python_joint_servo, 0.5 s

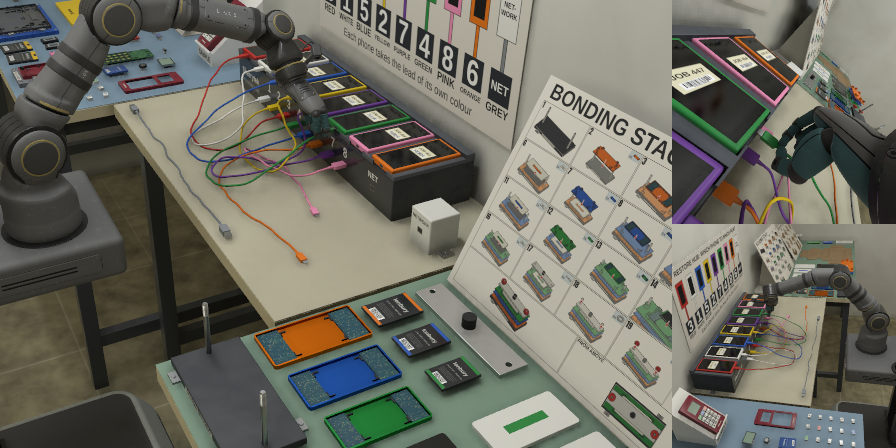R joints -10 34 -8 77 -36 68 111, 577 -71 83, 17 0 -99, -2 -100 0, 0, tips 13 32 91, 16 44 92, 6 38 54. Torso joints 474. Base. Camera -89 -1355 802, 41 74 -54, 88 -47 2
arm.servo_j([-0.168, 0.592, -0.137, 1.342, -0.630, 1.182, 1.939])
arm.gripper.move(0.000)
arm.move_thumb(0.013, 0.032, 0.091)
arm.move_index(0.016, 0.044, 0.092)
arm.move_middle(0.006, 0.038, 0.054)
torso.move(0.474)
base.move(0.000, 0.000, 0.000)

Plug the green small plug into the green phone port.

arm.servo_j([-0.166, 0.608, -0.136, 1.313, -0.626, 1.192, 1.931])
arm.move_thumb(0.016, 0.042, 0.086)
arm.move_index(0.018, 0.035, 0.086)
